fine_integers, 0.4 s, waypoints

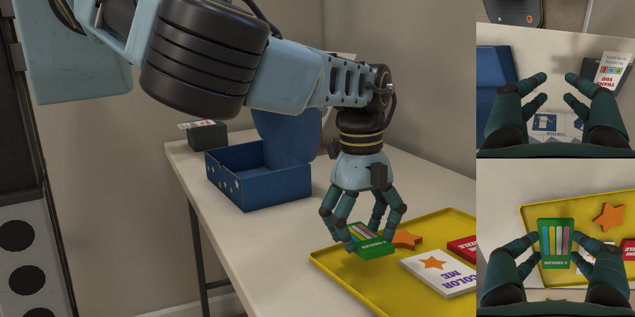R 385 -354 61, 0 0 -100, 100 -6 0, 45, tips 19 -31 131, 19 31 131, -19 31 131, -19 -31 131. L 353 334 187, 0 0 -100, 1 100 0, 25, tips 19 21 131, 19 -21 131, -19 -21 131, -19 21 131. Base. Camera 14 -870 389, 32 90 -30, 93 -36 -9
38543,-35424,6093,22827,21558,-30,4526,1855,-3059,13058,1857,3087,13093,-1857,3076,13088,-1857,-3066,13119,35324,33372,18670,97,31412,31,2547,1858,2101,13091,1857,-2066,13102,-1857,-2120,13108,-1857,2080,13118,0,0,0

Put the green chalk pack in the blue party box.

37798,-20571,10458,22540,21852,116,3059,1855,-2409,12925,1857,1894,12846,-1857,1880,12838,-1857,-1840,12862,35353,33406,18647,98,31417,9,2586,1858,2093,13124,1857,-2096,13127,-1857,-2094,13131,-1857,2118,13127,-13,12,0
